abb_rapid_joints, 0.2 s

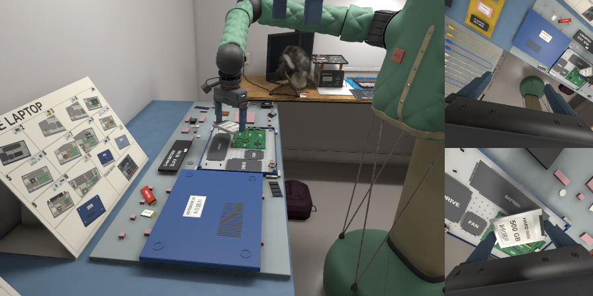R joints 101 31 -108 106 95 -76 41, 732 -33 87, 0 0 -100, 54 -84 0, 99. L joints 120 61 -96 95 -74 109 -145, 740 462 445, 0 0 -100, 0 -100 0, 110. Torso joints 652. Base. Camera 921 911 467, -15 -89 -44, -98 17 -1
T_ROB_R: MoveAbsJ [100.7,30.8,-107.7,106.3,95.0,-75.8,41.1], vmax, fine, tool0;
T_ROB_R: g_MoveTo 99.2;
T_ROB_L: MoveAbsJ [120.4,61.4,-95.9,94.5,-73.8,109.1,-144.8], vmax, fine, tool0;
T_ROB_L: g_MoveTo 110.0;
Set_torso [652.2];
Set_base [0.0,0.0,0.0];

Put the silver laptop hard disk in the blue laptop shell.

T_ROB_R: MoveAbsJ [99.9,25.5,-106.5,103.7,95.4,-76.2,31.3], vmax, fine, tool0;
T_ROB_R: g_MoveTo 89.4;
T_ROB_L: MoveAbsJ [120.4,61.4,-95.9,94.6,-73.8,109.1,-144.7], vmax, fine, tool0;
Set_base [0.1,0.1,0.0];
